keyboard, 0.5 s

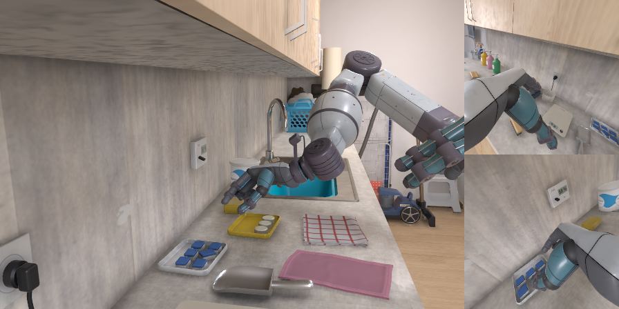R 1 306 975, -72 58 -37, -46 1 89, 45, tips 22 13 153, 22 102 155, 9 54 93. L 277 123 528, -57 67 47, 75 20 63, 119, tips 21 13 152, 30 -130 154, 6 -130 154. Camera 1345, 0 18 98, 100 2 0

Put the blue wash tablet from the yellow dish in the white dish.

esc
